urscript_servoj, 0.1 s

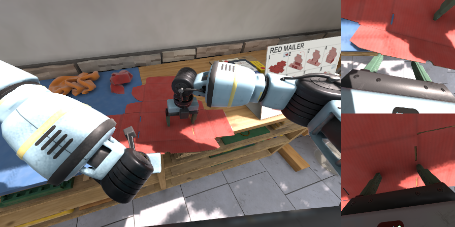R joints 117 21 -96 86 -94 82 -117, 549 -79 15, 1 0 -100, 4 -100 0, 96. L joints 141 12 -125 135 -125 72 -48, 393 65 24, 49 0 -87, -1 -100 0, 76. Torso joints 341. Base. Head -5 49. Camera 211 -6 459, 66 -6 -75, -8 -100 0
servoj([2.0434, 0.3685, -1.6713, 1.5046, -1.6472, 1.4325, -2.0407]) # right
rq_move(31) # right
servoj([2.4590, 0.2019, -2.1868, 2.3584, -2.1762, 1.2615, -0.8435]) # left
rq_move(79) # left
set_torso([0.341])
set_base([0.000, 0.000, 0.0000])
set_head([-0.0840, 0.8499])

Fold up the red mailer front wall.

servoj([2.0236, 0.3679, -1.6830, 1.4971, -1.6586, 1.4132, -2.0557]) # right
servoj([2.4921, 0.2316, -2.1683, 2.3288, -2.1179, 1.2245, -0.9188]) # left
